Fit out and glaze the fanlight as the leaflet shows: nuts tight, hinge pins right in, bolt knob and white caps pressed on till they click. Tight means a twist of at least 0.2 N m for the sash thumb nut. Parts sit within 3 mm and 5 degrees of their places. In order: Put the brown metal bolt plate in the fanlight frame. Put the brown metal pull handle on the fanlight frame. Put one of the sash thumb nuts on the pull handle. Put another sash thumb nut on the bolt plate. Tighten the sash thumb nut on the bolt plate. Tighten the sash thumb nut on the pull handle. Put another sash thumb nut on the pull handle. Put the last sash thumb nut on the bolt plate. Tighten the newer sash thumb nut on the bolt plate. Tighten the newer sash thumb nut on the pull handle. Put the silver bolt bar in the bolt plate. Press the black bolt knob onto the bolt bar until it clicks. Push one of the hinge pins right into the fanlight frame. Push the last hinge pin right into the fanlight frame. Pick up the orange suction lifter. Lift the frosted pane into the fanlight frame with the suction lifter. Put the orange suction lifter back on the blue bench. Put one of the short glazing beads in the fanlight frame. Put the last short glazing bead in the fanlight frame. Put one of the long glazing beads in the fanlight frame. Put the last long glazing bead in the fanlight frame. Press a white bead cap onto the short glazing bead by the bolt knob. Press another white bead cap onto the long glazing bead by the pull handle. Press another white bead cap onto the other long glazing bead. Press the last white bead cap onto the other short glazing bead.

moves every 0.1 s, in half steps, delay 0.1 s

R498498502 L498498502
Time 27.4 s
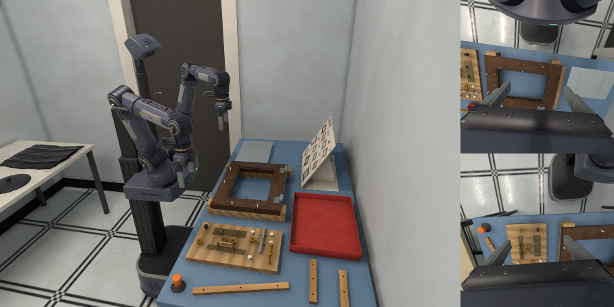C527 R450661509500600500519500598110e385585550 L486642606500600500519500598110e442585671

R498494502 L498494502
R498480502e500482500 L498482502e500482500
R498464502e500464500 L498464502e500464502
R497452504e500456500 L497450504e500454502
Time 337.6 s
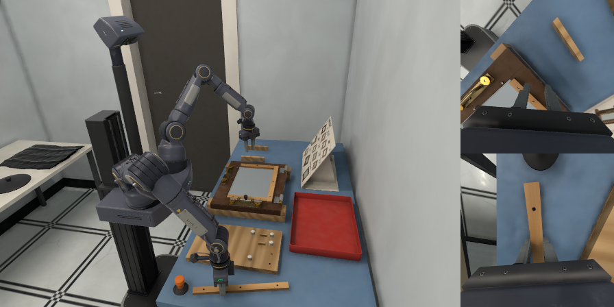C527 R484729430500600500497500600023e438607433 L520694635501600500586499550031e461584641

R498448500
R498418500
R499402504
R499394516
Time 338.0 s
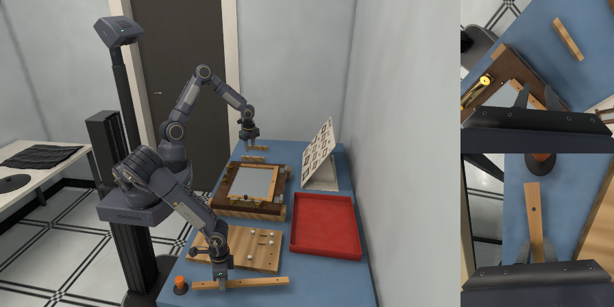C527 R484717430501600499497501600023e431597436 L520694635501600500586499550031e461583641

R501400535502498500500
R500420561502486500500
R501446583500472502500e488466526
R502472600500468500500
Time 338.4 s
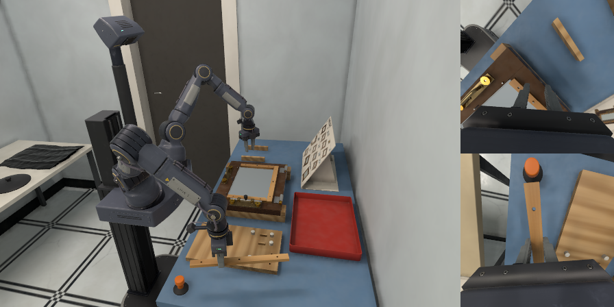C527 R484699439501600500490500600023e426586443 L520694635501600500586499550031e461584641

R505488608500468500500
R505498610500470500500
R503500608500470500500
R503500610502470500500
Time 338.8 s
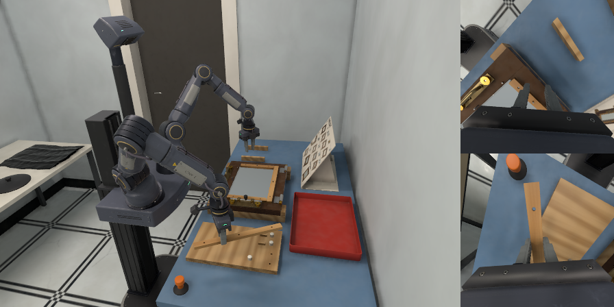C527 R485696462500600499467501595023e431583449 L520694635501600500586499550031e461584641

R503498608502472500500
R503498606500472498500
R503500610500470498500e546508530
R502500612500470500500
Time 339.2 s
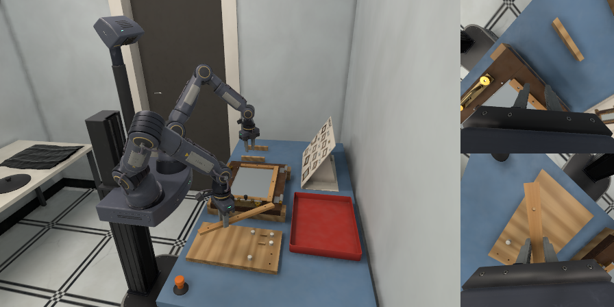C527 R486696485500600499448501585023e440584455 L520694635501600500586499550031e461583641

R503498606502472500500
R503498608502472500500
R503498608500470498500
R503498608500470498500
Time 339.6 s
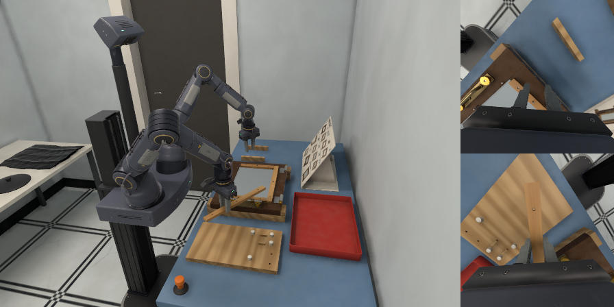C527 R487696509500600500431500572023e451586466 L520694635501600500586499550031e461583641

R503498606500472500500
R503500608502472500500e550526557
R503500608502470498500e547528560
R503500608502470498500e544528568
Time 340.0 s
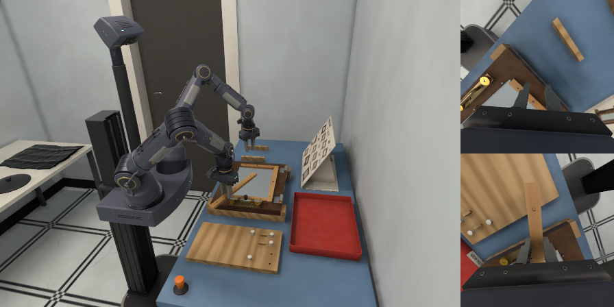C527 R488697532500600500417500556023e461590478 L520694636501600500586499550031e461584641

R503498610500470500500e541528575
R503500608500470500500e537530575
R503502606502468498500e532534576
R503512596502472498500
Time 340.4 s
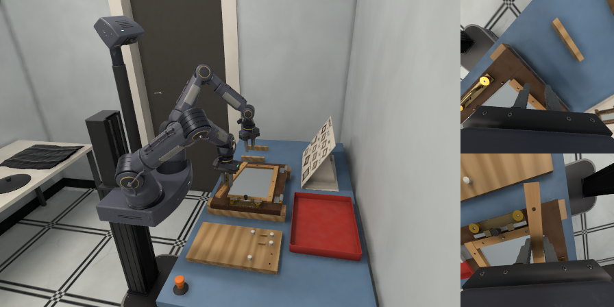C527 R489697555500600499406500535023e469596495 L520694636501600500586499550031e461583641

R501524579500478498500
R500534549500488498500
R499538518
R497526504502500500500
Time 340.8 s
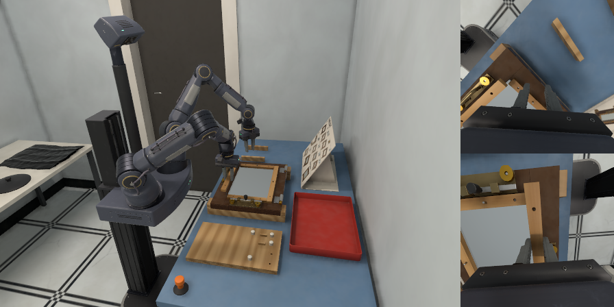C527 R489703569501600499403501523023e472603506 L520694636501600500586499550031e461583641

hold
hold
hold
hold
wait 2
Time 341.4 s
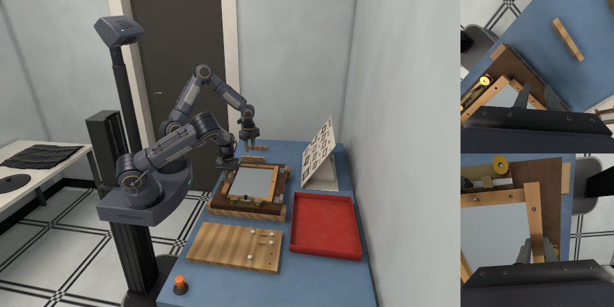C527 R489705570500600500403500523023e473604506 L520694636501600500586499550031e461583641

hold
hold
R498498498
hold
hold
R496498497
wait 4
R500500500
R500504502
R500506502
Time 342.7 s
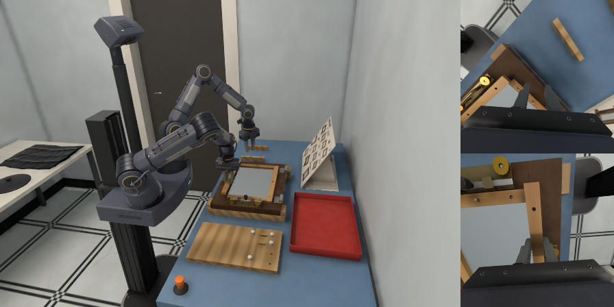C527 R490706570500600500403500523023e473604506 L520694636501600500586499550031e461583641

R500508500
R498508500
R498508500
R498510498
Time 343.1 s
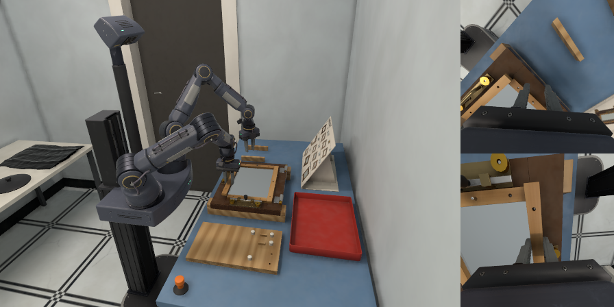C527 R490708570500600500403500523023e473605507 L520694636501600500586499550031e461583641

R498510498
R496508497
R496508497
R498510498
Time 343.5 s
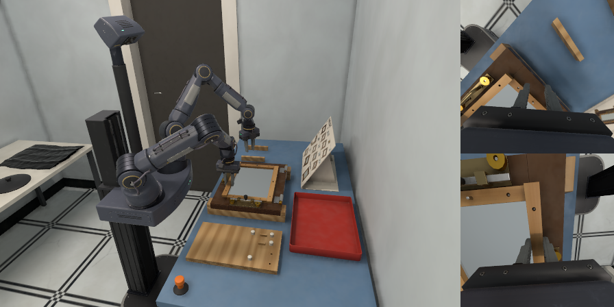C527 R490710570500600500403500523023e474606507 L520694636501600500586499550031e461583641

R498510498
R498510498
R496510497
R498508498
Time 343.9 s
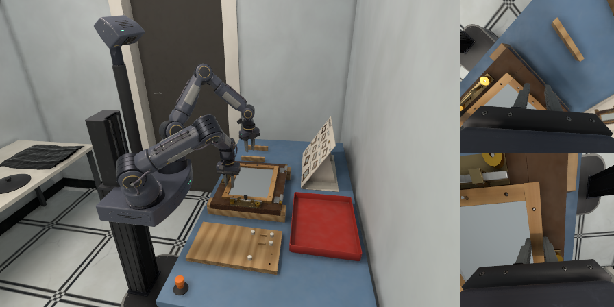C527 R490712570500600500403500523023e474608508 L520694636501600500586499550031e461583641

R498498500
R498498498
hold
hold
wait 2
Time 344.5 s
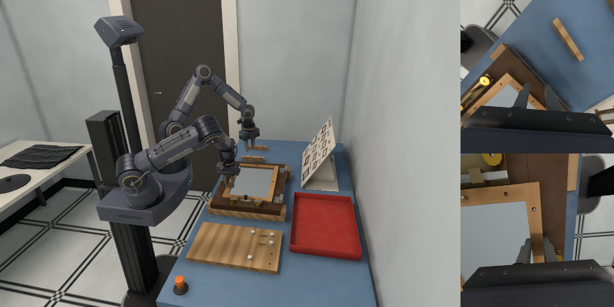C527 R490712570500600500403500523023e474608508 L520694636501600500586499550031e461583641

R496496497500500500514
R498496498500500500508
hold
hold
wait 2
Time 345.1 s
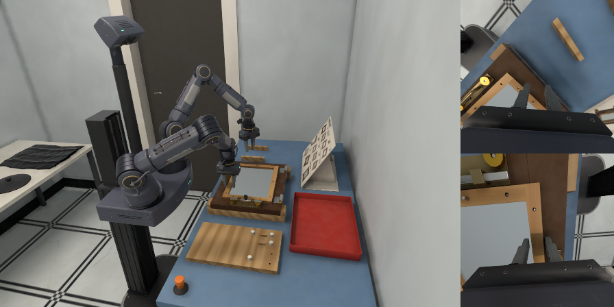C527 R490712570500600500403500523031e474607508 L520694635501600500586499550031e461583641

hold
R498500500
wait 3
R498474500
R499450494
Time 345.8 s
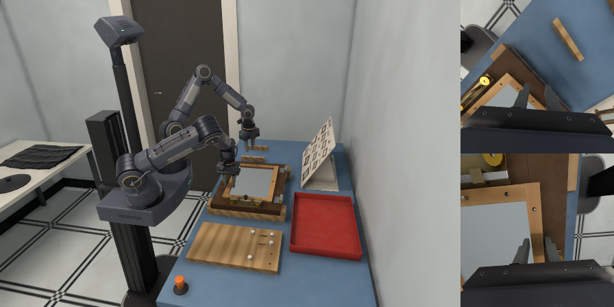C527 R490710570500600500403500523031e474606507 L520694636501600500586499550031e461583641

R506434473
R515434444
R526454417
R530478402
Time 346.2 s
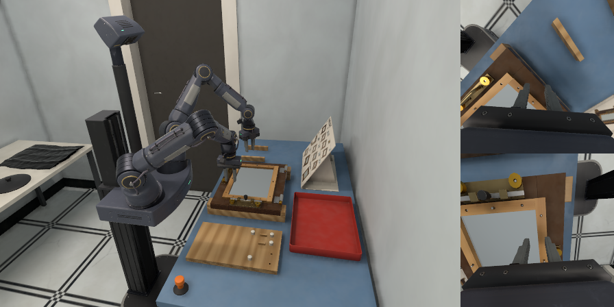C527 R494698560501600500403501523031e470599496 L520694635501600500586499550031e461583641

R531494394e489496417
R533496394e486500421
R533498394e484502426
R533500396e481502432
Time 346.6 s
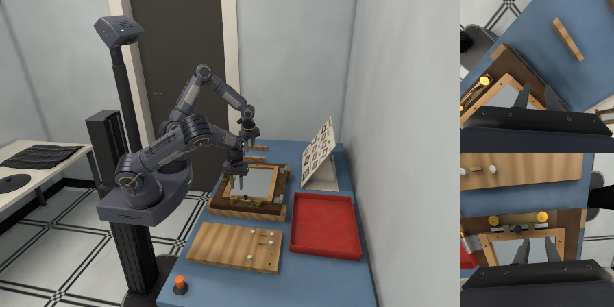C527 R501697537500600500403500523031e467598479 L520694635501600500586499550031e461583641

R533500396e480504436
R534498392e478506438
R533500394e479508442
R533504398e482514448
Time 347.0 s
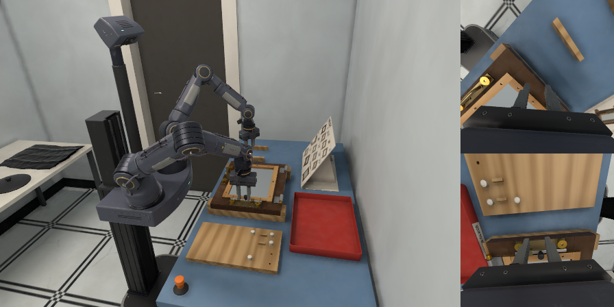C527 R509697515500600501403500523031e462599465 L520694635501600500586499550031e461583641

R530518404
R526538415
R518560440
R510574465
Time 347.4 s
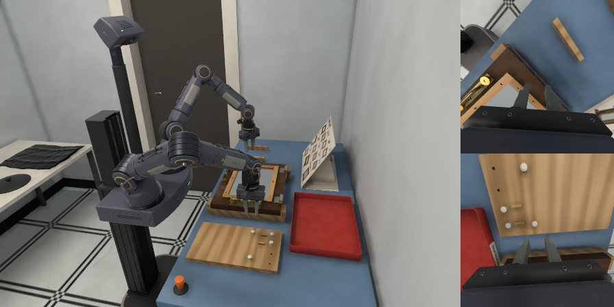C527 R515705497500600500403500523031e461605458 L520694635501600500586499550031e460583641

R503568484
R499550496
R498528500
hold
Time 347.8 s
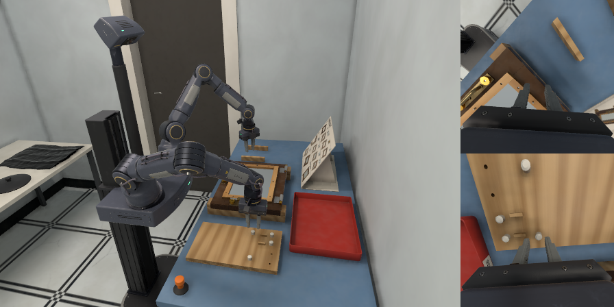C527 R515716495500600500403500523031e465611458 L520694635501600500586499550031e460583641

R498500500
hold
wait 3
R496512501
R493528503
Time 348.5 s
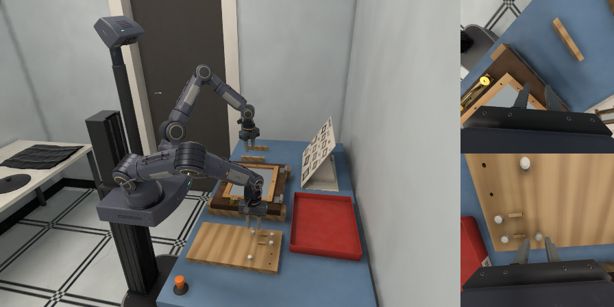C527 R515717496500600500403500523031e465611458 L520694635501600500586499550031e460583641

R493536503
R496532501e512526500
R498518500
hold
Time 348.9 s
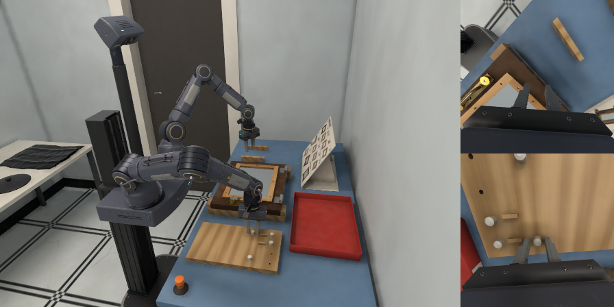C527 R515724496500600500403500523031e467616458 L520694635501600500586499550031e461583641

hold
R498498500500500500476
hold
hold
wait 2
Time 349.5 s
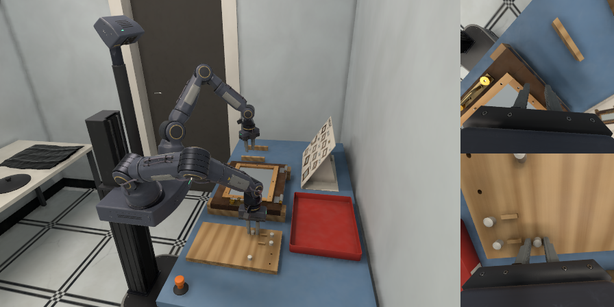C527 R515724496500600500403500523016e467616458 L520694635501600500586499550031e461583641

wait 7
R498500500
hold
hold
R496476499
R496448499
R498418502
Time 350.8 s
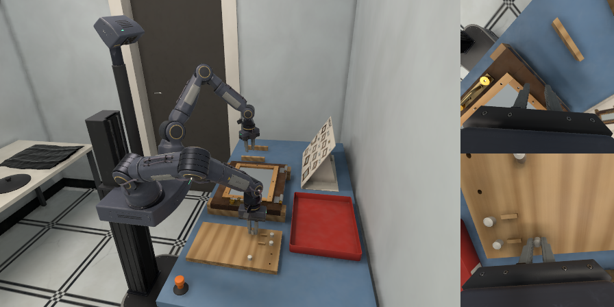C527 R515721496500600500403500523016e465612458 L520694635501600500586499550031e461583641

R497404508
R497402532
R493416558e492464525
R491444584
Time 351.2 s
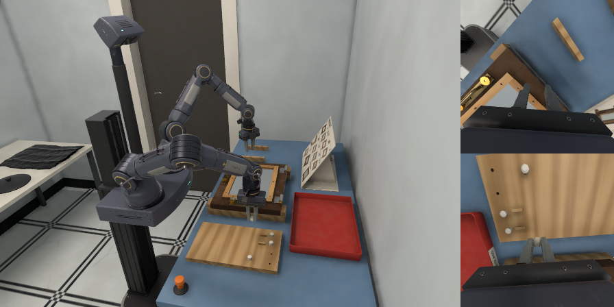C527 R514702501501600500403501523016e461601460 L520694635501600500586499550031e461583641

R490472600
R490490610
R488498610
R489504606
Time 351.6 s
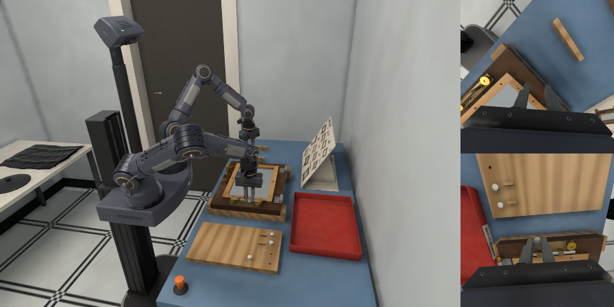C527 R512696522500600500403500523016e466600473 L520694636501600500586499550031e461583641

R488510599e532520564
R493522568
R494530538
R498520514
